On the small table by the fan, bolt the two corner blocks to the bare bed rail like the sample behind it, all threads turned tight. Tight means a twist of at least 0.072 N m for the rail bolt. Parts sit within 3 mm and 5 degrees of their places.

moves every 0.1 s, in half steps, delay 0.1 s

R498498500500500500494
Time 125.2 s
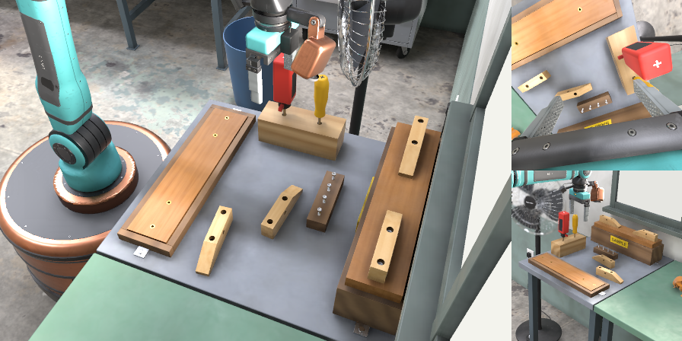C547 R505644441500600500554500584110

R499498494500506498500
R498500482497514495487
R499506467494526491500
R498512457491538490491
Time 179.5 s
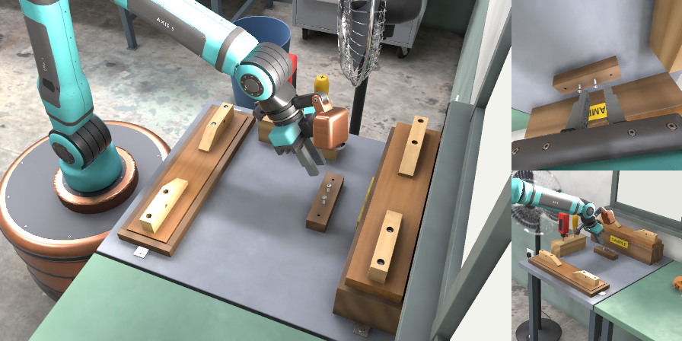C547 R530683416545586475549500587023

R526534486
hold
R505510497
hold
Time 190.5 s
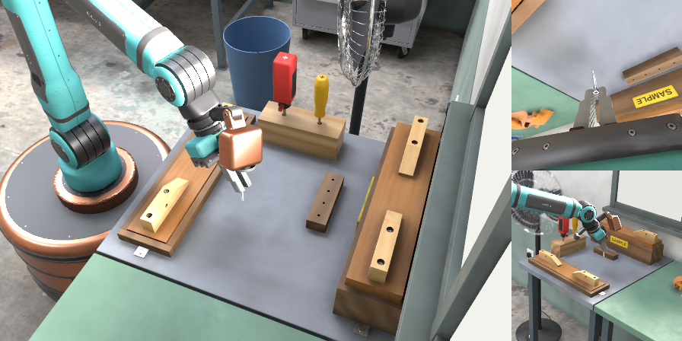C547 R487672399538586465568499573008

R356492480498520502500
R356494480498520500500
R356498480500520500500
R358500481500520500500
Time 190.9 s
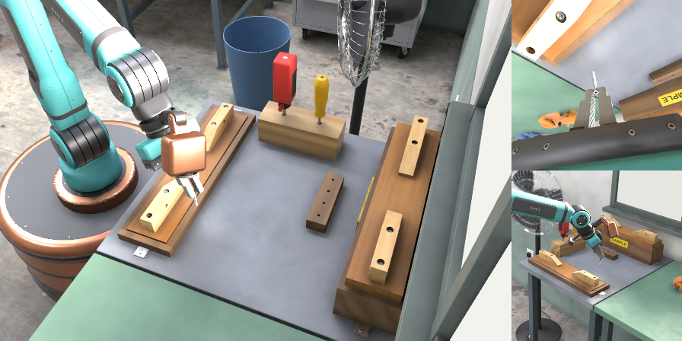C547 R462671395534586461576499565008

R373502484500518502500
R396504487500514502500
R428504492498510502500
R460502495
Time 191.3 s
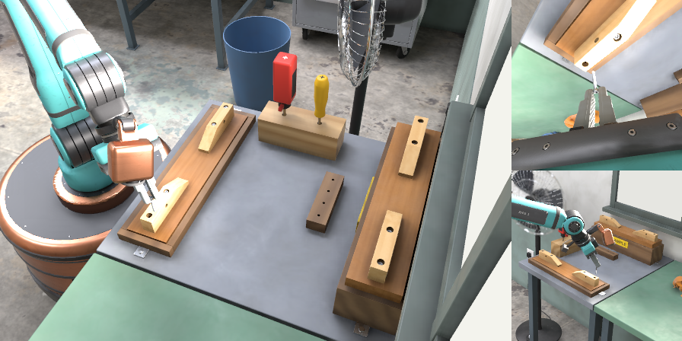C547 R446672393531586459581499559008

hold
hold
hold
R498498502
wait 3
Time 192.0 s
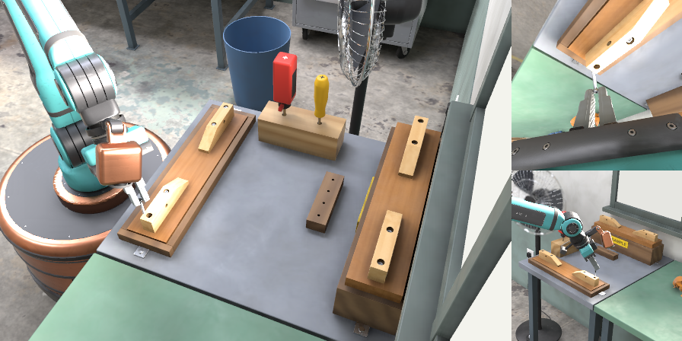C547 R443672393529586458582500557008

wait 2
R503500503
R508502506
R510506508
R508510506
R505516505
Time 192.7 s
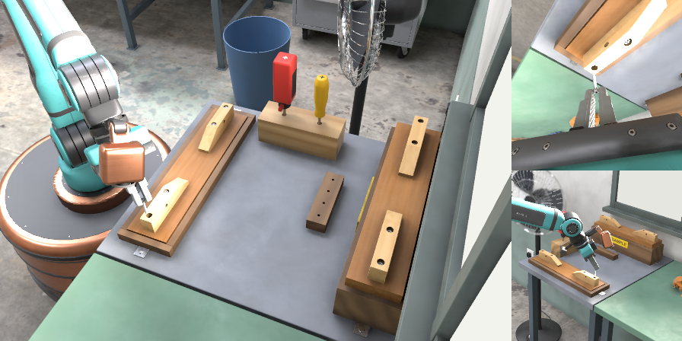C547 R444673393529586458582500557008

R501522504
R498528502
R498530502
R498532500
